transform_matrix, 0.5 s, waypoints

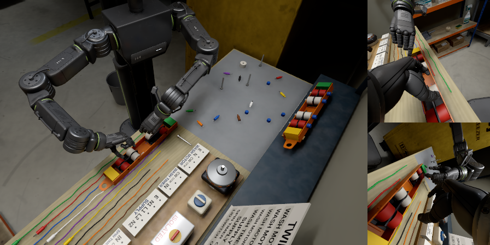R 513 -327 971, 41 25 -88, -27 95 14, 31, tips 13 10 105, 13 69 106, 5 37 62, -8 33 55, -18 32 50. L 447 -206 960, -44 1 -90, -27 95 14, 31, tips 12 -9 104, 13 -69 105, 5 -36 62, -8 -34 55, -18 -33 50. Base. Camera 1012 -421 1748, -50 35 -79, 57 82 1
right matrix: -0.873 -0.268 0.407 0.513 -0.177 0.953 0.248 -0.327 -0.454 0.144 -0.879 0.971; gripper: 0.031; thumb: 0.013 0.010 0.105; index: 0.013 0.069 0.106; middle: 0.005 0.037 0.062; ring: -0.008 0.033 0.055; little: -0.018 0.032 0.050
left matrix: -0.857 -0.273 -0.437 0.447 -0.306 0.952 0.006 -0.206 0.414 0.139 -0.900 0.960; gripper: 0.031; thumb: 0.012 -0.009 0.104; index: 0.013 -0.069 0.105; middle: 0.005 -0.036 0.062; ring: -0.008 -0.034 0.055; little: -0.018 -0.033 0.050
base: 0.000 0.000 0.000

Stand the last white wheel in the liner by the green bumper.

right matrix: -0.873 -0.268 0.407 0.513 -0.178 0.953 0.247 -0.325 -0.453 0.143 -0.880 0.972; thumb: 0.013 0.009 0.105
left matrix: -0.858 -0.272 -0.436 0.447 -0.305 0.952 0.005 -0.204 0.414 0.137 -0.900 0.961; index: 0.013 -0.068 0.105; middle: 0.005 -0.037 0.061
base: 0.012 -0.028 0.046
